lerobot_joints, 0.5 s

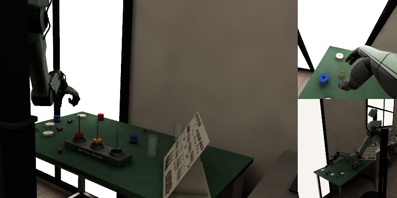R joints -22 24 79 -20 -65 63, 740 229 139, 20 31 -93, 85 -52 0, 74, tips 19 9 149, 31 102 150, 8 102 150, -13 48 80. Torso joints 766. Base. Camera -1021 -810 660, 94 26 -23, 28 -96 5
{"j1.pos": -22.3, "j2.pos": 24.1, "j3.pos": 78.9, "j4.pos": -20.2, "j5.pos": -65.4, "j6.pos": 63.2, "grip.pos": 64, "thumb_x.pos": 18.9, "thumb_y.pos": 9.3, "thumb_z.pos": 148.8, "index_x.pos": 31.2, "index_y.pos": 101.8, "index_z.pos": 150.0, "middle_x.pos": 8.3, "middle_y.pos": 102.4, "middle_z.pos": 150.2, "ring_x.pos": -13.3, "ring_y.pos": 48.3, "ring_z.pos": 79.6, "t1.pos": 766.2, "forward.pos": 0.0, "left.pos": 0.0, "turn_left.pos": 0.0}

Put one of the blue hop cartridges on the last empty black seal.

{"j1.pos": -25.9, "j2.pos": 31.9, "j3.pos": 59.1, "j4.pos": -18.2, "j5.pos": -52.3, "j6.pos": 61.8, "grip.pos": 64, "thumb_x.pos": 19.0, "thumb_y.pos": 8.9, "thumb_z.pos": 148.8, "index_x.pos": 31.2, "index_y.pos": 102.0, "index_z.pos": 150.0, "middle_x.pos": 8.3, "middle_y.pos": 102.5, "middle_z.pos": 150.3, "ring_x.pos": -13.3, "ring_y.pos": 48.4, "ring_z.pos": 78.9, "t1.pos": 766.3, "forward.pos": -0.1, "left.pos": 0.0, "turn_left.pos": 0.0}
